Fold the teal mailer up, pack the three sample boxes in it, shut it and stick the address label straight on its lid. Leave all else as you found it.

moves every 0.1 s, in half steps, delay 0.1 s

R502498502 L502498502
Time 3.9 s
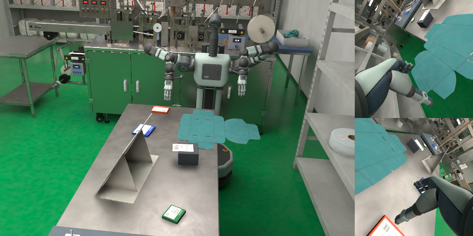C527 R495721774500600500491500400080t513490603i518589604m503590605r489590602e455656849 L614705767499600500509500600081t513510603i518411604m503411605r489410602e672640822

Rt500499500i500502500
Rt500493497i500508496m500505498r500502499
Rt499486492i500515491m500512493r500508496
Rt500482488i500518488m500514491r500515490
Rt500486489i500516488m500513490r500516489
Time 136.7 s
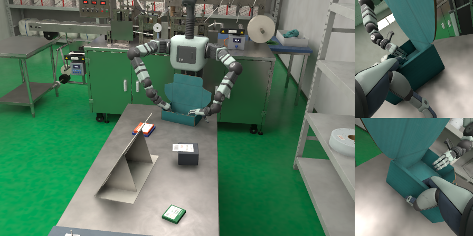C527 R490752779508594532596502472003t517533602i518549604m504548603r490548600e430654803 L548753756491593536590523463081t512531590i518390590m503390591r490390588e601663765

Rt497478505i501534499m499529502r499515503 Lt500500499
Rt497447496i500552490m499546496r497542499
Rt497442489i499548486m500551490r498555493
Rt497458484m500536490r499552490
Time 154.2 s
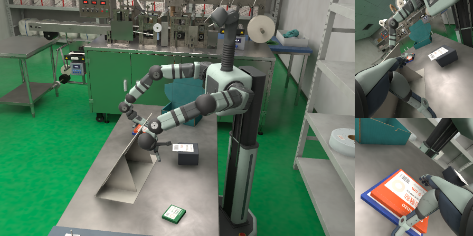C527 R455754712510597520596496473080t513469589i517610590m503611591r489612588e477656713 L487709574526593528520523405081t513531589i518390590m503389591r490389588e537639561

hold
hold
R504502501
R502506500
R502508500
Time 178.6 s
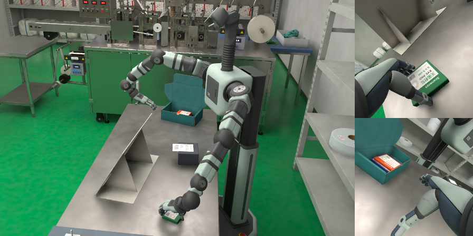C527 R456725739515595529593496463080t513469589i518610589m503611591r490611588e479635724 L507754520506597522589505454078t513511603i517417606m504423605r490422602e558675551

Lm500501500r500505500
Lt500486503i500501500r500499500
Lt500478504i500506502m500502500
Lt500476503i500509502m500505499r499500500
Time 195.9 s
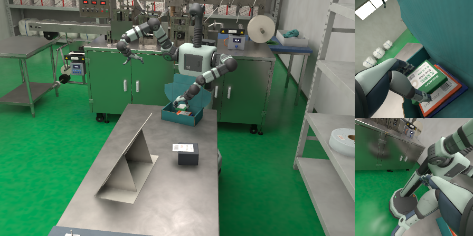C527 R423685847489595530589496545080t513469589i518610589m503611591r490611588e463610847 L517736764506597523592504460070t513504604i518421607m503423606r490423602e593657766

L500542500
L502522502
L502506502
hold
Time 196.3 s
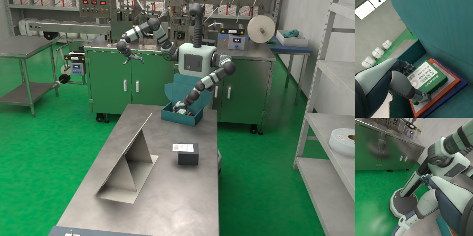C527 R423685847489595530589496545080t513469589i518610589m503611591r490611588e463610847 L517745764506597523592504460070t513504604i518421607m503423606r490423602e591662765

hold
hold
L502502500
L502506502
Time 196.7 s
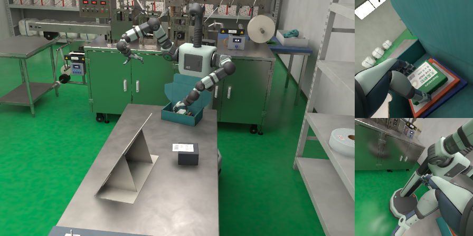C527 R423685847489595530589496545080t513469589i518610589m503611591r490611588e463610847 L517745764506597523592504460070t513504604i518421607m503423606r490423602e591662765

L503508503
L503508503
L504508501
L502498500
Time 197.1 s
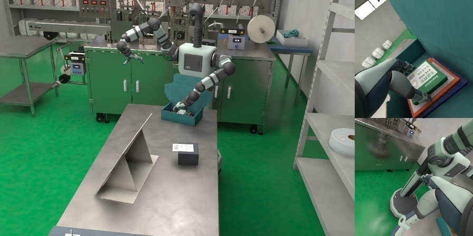C527 R423685847489595530589496545080t513469589i518610589m503611591r490611588e463610847 L517746764505597522591504460070t513504604i518421607m503423606r490423602e591662765

hold
hold
hold
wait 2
Rt500503503i500496503m500496503r500497503 Lt499492501m500505500r500503500
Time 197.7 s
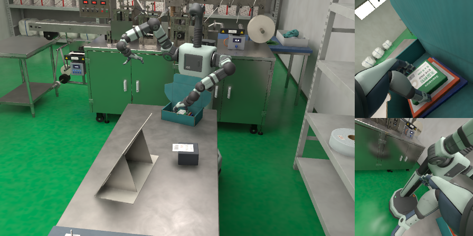C527 R423685847489595530589496545080t513469589i518610589m503611591r490611588e463610847 L517746764505597523592504460070t513504604i518421607m503423606r490423602e591662765

Rt500506506i500493506m500493506r500494505 L502498502t500499500i500501500m500501500r500501500
Rt500509508i500490508m500490508r500491507 Lt500501500i500499500m500499500r500499500
Rt500510507i500489508m500489508r500489508
Ri500489507m500489507r500489508 Lt500500501i500498500m500499500r500499500
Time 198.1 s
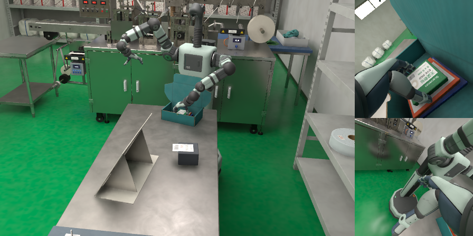C527 R423685847489595530589496545080t513476595i518602596m503603598r490603594e463610847 L517746764506597523592504460073t513507604i518420607m503422606r490422602e591662765

Rt500505503i500489506m500489506r500489507 Lm500499500r500499500
Rt500505502i500489505m500489504r500489504 Lt500503499i500496499m500495500r500495500
Rt500506503i500489504m500489502r500489502 Lt500506497i500491496m500488499r500489500
Rt500507504i500490502m500489501r500489501 Lt500506498i500491496r500488499
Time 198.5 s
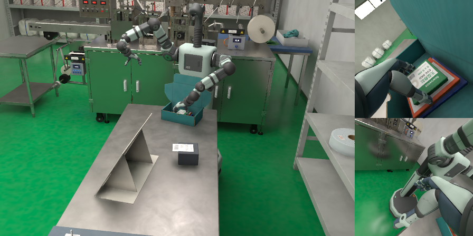C527 R423685847489595530589496545080t513484600i517588604m503589605r490589602e463610847 L517746764506597523592504460079t513509604i518417606m503418606r490418602e591662765

Rt500507503i500492500m500490500r500489500 Lt500503499
Rt499507503i500492500m500490500r500489500 Li500496498r500497499
Rt500508502i500492500m500489500r500490500
Rt500510501m500495500r500495500 Lt500499500
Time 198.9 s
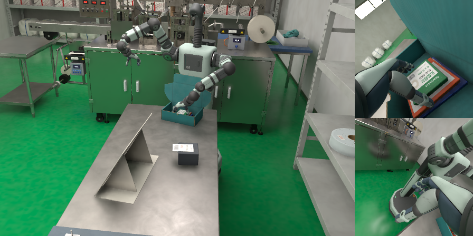C527 R423685847489595530589496545071t513492604i517577605m503576605r490575602e463610847 L517746764506597523592504460081t513513602i518413605m503409605r489409601e591662765

Rt500511500i500495500m500496500r500497500
Rt500511500i500496500
Rt500499500i500499500
Rt500505501i500494500m500497500
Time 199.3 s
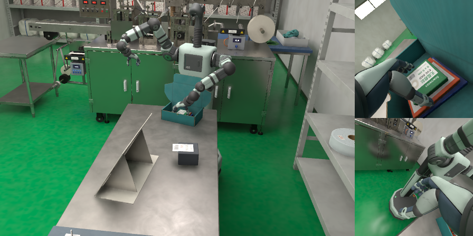C527 R423685847489595530589496545053t513505605i517570605m503570605r490571602e463610847 L517746764506597523592504460081t513512602i518413605m503409605r489408601e591662765

Rt500502500i500499500m500499500
Rt500502499
Rt500500499m500501500
Rt500503500
Rt500507500i500497500m500498500
Rt500502500i500501500m500501500
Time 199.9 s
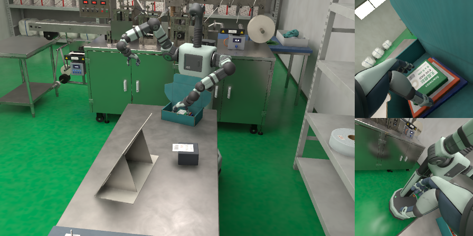C527 R423685847489595530589496545050t513507604i517569605m503569605r490571602e463610847 L517746764506597523592504460081t513512602i518413605m503409605r489408601e591662765

Rm500501500 L502498500
Rm500501500 L502480498
L501444496
R512498494501508504500 L505422489498494500500
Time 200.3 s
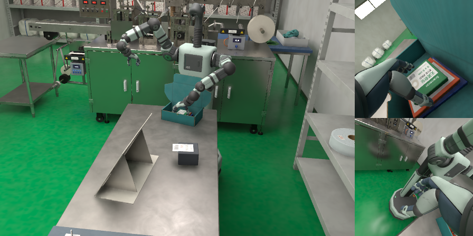C527 R423685847489595530589496545048t513509604i517570605m503570605r490571602e463610847 L517745764506597523592504460081t513512602i518413605m503409605r489408601e591661765

R528498478501524513500 L514430474499484496500
R544498461501538521500 L523444460497476493500
R555496449504548526500 L529458453496470491500
R558496444504552528500 L533462454496468491500
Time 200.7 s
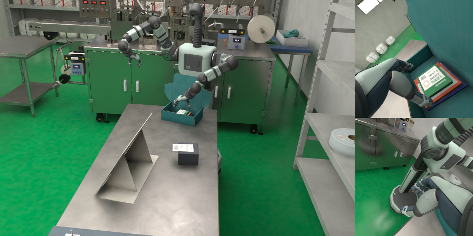C527 R427685842486593533595504531048t513509604i517570605m503570605r490571602e464608851 L519731759506597522595501469081t513512602i518412605m503409605r489408601e596653767

R560498442504554528500 L536462457496466489500
R560500444504554528500 L538458461496466489500
R562502444504556530500 L540454468494466488500e536480512
R562504446504556530500 L542452479494466490500e538480515
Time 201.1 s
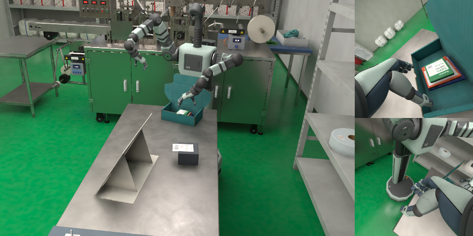C527 R440685830482589542597523493048t513509604i517570605m503570605r490571602e465604859 L527722749508597521600493494081t513512602i518412605m503409605r489408601e603647769

R563506447504556530500 L546448488494466490500
R565508449500556527500 L548446497496466489500
R565510451495556523500 L547446509496464489500
R566512452488556518500 L547448519494464488500
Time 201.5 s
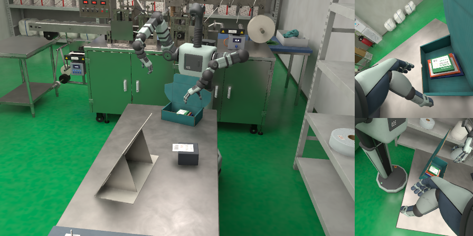C527 R453686819483584551580543457048t513509604i517570605m503570605r490571602e468602862 L536712746510597520597486519081t513512602i518412605m503409605r489408601e612642774

R568514452482558514500 L547448529494464488500
R569514456480558514500 L546450539495462487500
R571518457480558514500e514494511 L545454545495462487500
R573520459478558514500e507496506 L544464549494462488500
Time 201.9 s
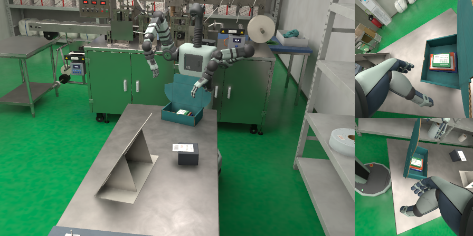C527 R468689808493588547549544425048t513509604i517570605m503570605r490571602e470600866 L546701751512597520587480545081t513512602i518412605m503409605r489408601e622635781

R572524461478558514500e515496495 L542474557496462489500
R574526464478558514500e541492481 L540490558497462487500
R574528466478558514500e554494469 L535514551495462487500
R562524473481548510500e542498469 L528524537496468491500
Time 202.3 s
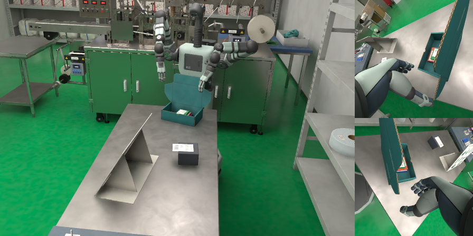C527 R484694799501594535510535407048t513509604i517570605m503570605r490571602e475599865 L555695762515597521570475567081t513512602i518411604m503409605r489408601e628631788

R532512487490526506500e519502480 L514516520499484496500
R507502497e504502493 L503504507500496498500
Re498502498
hold
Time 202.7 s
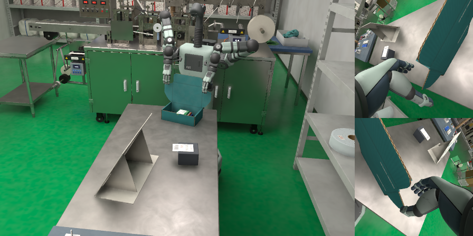C527 R492698795503596527487527405048t513509604i517570605m503570605r490571602e481599861 L559699767516596521558474577081t513512602i518411604m503409605r489408601e628630789

hold
L499498504
R499496504 L499498506
hold
